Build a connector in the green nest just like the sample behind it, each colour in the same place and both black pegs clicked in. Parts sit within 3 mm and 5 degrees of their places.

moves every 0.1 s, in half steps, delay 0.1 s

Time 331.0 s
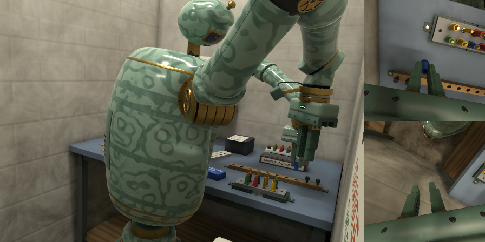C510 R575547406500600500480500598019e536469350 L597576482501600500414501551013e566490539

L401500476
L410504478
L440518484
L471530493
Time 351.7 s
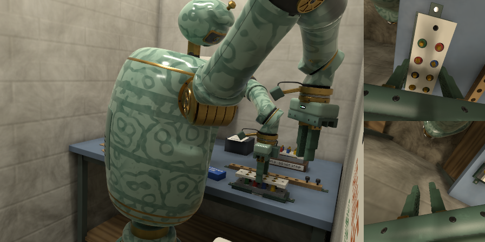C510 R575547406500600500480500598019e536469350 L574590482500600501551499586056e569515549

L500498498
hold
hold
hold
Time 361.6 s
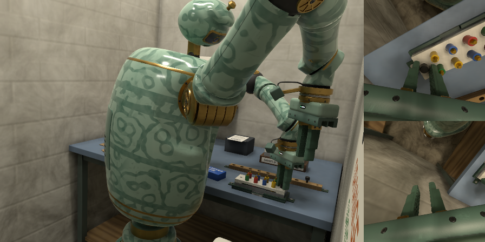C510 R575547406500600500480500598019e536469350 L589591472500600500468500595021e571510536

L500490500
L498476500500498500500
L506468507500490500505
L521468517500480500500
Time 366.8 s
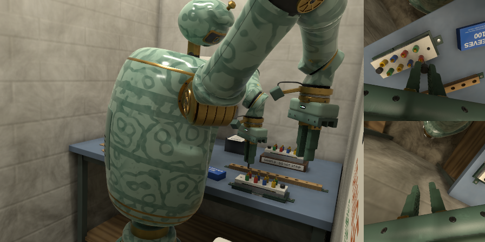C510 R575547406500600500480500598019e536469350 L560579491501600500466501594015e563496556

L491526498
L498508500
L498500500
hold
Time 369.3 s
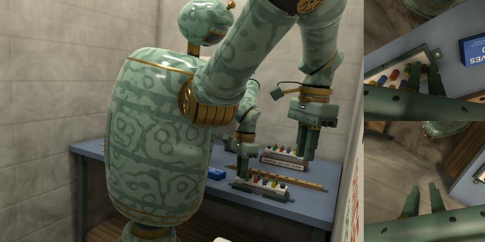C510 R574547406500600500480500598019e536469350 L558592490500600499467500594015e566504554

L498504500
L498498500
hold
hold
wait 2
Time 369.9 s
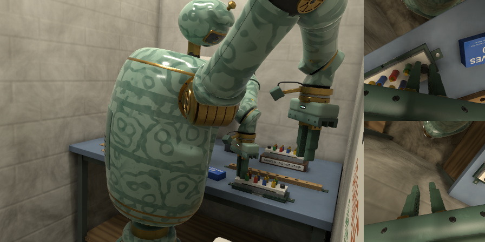C510 R575547406500600500480500598019e536469350 L558592490500600499467500594015e566504554

L498498500500502500510
L498498500500502500506
L500498500
hold
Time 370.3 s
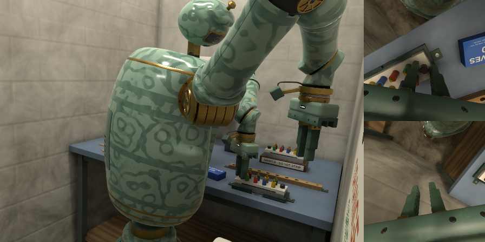C510 R575547406500600500480500598019e536469350 L558592490500600499468500595021e566504554

L500486500
L498464500
L498448500
L500442500
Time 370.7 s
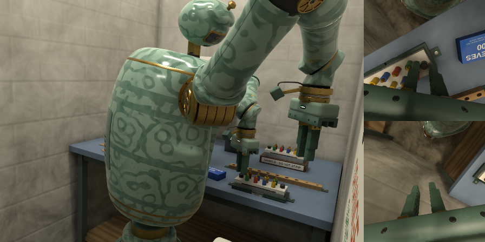C510 R575547406500600500480500598019e536469350 L558583490500600499468501595021e564499555

L500442500500500500524
L500444498
L500436498
L500420500
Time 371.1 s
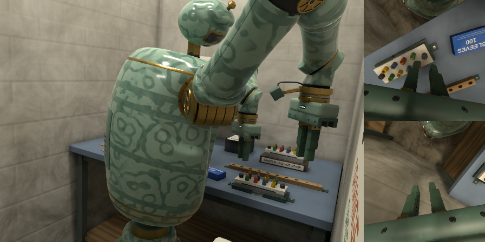C510 R575547406500600500480500598019e536469350 L558569490500600499468501595038e559488556

L500418500e470454512
L500434500
L500460500
L500484500
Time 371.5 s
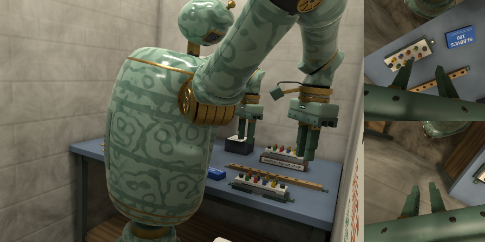C510 R575547406500600500480500598019e536469350 L558558490501600499468501595045e554480558

hold
L498500500
hold
hold
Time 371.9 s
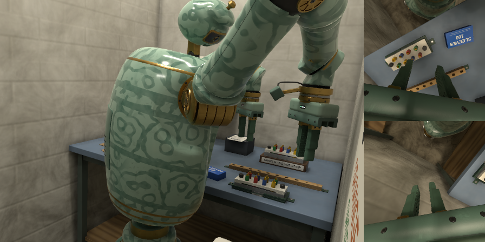C510 R575547406500600500480500598019e536469350 L558557490500600500468501595045e554480558

hold
hold
hold
hold
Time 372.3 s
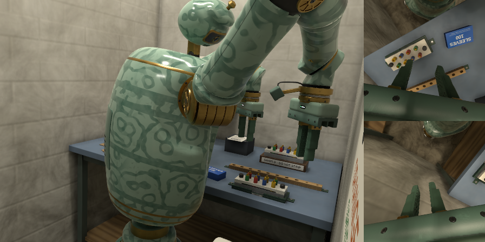C510 R575547406500600500480500598019e536469350 L558557490500600500468501595045e554480558

done
